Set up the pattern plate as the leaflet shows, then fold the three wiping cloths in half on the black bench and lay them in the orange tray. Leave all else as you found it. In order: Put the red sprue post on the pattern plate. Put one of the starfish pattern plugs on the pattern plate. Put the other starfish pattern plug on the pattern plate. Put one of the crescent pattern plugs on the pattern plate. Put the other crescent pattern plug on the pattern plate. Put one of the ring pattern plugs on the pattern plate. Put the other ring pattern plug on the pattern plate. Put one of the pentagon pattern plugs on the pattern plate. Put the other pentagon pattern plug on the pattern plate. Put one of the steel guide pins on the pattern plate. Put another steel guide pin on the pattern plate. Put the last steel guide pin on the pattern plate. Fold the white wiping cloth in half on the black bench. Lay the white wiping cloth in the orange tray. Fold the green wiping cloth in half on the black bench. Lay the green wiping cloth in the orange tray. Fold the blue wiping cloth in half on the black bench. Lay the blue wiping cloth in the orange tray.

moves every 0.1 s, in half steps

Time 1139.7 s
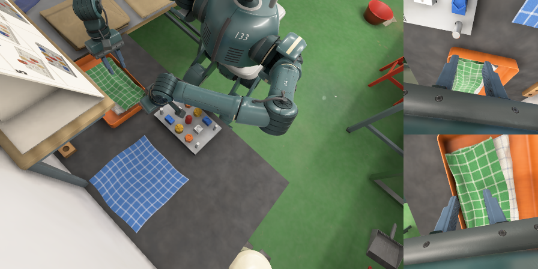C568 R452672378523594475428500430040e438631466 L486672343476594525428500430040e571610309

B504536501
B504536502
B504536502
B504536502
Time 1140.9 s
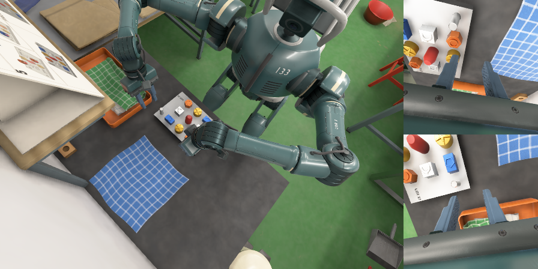C568 R484672345524594476429500429040e468631433 L518672311475594525429500429040e603610278

B501514501
B501510500
B501505500
hold
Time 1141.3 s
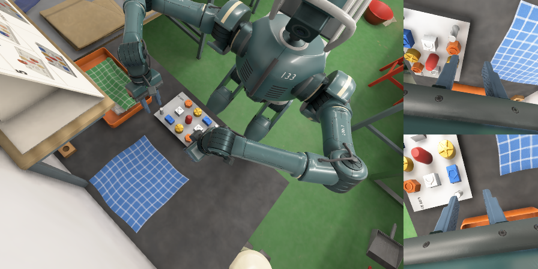C568 R487671341524594476429500429040e471631429 L521672308475594525429500429040e607610275

hold
hold
hold
R497500492499500502500 L497500492499500502500
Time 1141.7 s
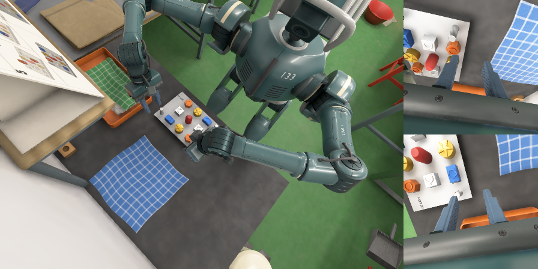C568 R487672342524594476429500429040e471631429 L521672308475594525430500429040e607610275

R492502480496500503500 L494502481496500503500
R489504461493498505500 L490504463493498505500
R483506446491498509500 L486506448491498509500
R480508438490498511500 L484508440490498511500
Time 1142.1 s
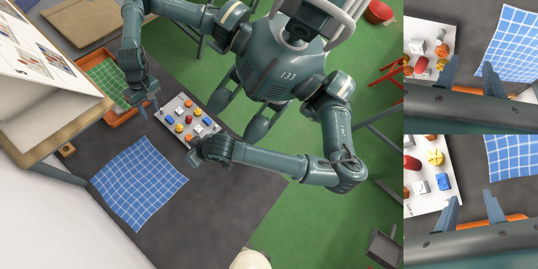C568 R484672334520594472430493429040e470631424 L519673300471594520430494429040e608611274

R479510435490498511500 L483510437490498511500
R480518443494498508500 L482516443492498507500
R482526452495498504500 L484526452495498504500
R483534462 L487534464499498502500
